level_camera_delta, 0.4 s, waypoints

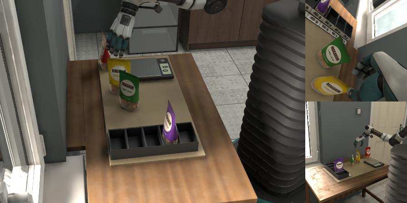R -102 791 1367, -26 97 3, -13 -1 -99, 30, tips 15 24 124, 21 70 125, 4 69 125, -13 70 122, -27 72 110. Base. Camera 991, 1 60 80, 100 -2 0

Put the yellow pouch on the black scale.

R500500499500500500499t500500500i500500500l500500500 B496492500
